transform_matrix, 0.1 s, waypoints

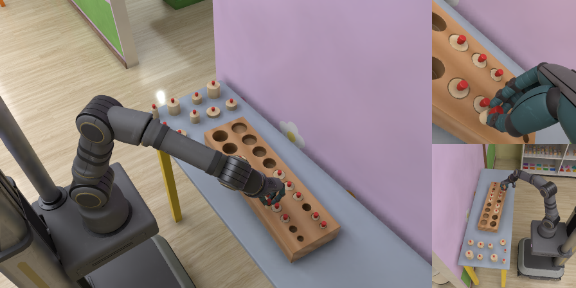R 429 -302 121, 0 0 -100, 98 -21 0, 6, tips 13 30 104, 20 48 106, 6 49 105. Base. Camera 38 -693 939, 35 58 -74, 83 -55 -4
matrix: 0.211 0.978 -0.004 0.429 0.978 -0.211 0.005 -0.302 0.004 -0.005 -1.000 0.121; gripper: 0.006; thumb: 0.013 0.030 0.104; index: 0.020 0.048 0.106; middle: 0.006 0.049 0.105
base: 0.000 0.000 0.000

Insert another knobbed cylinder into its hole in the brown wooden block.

matrix: 0.467 0.884 -0.004 0.447 0.884 -0.467 -0.003 -0.391 -0.005 -0.002 -1.000 0.122; gripper: 0.000; thumb: 0.014 0.035 0.103; index: 0.019 0.045 0.105; middle: 0.005 0.046 0.104
